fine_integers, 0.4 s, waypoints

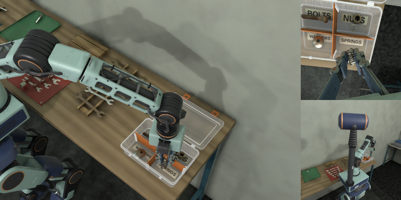R 274 -585 899, 0 0 -100, 39 -92 0, 18. Base. Camera -140 -866 1851, 48 40 -79, 64 -77 0
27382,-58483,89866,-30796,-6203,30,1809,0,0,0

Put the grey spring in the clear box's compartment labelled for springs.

27447,-58577,84719,-30786,-6200,35,39,3,0,0
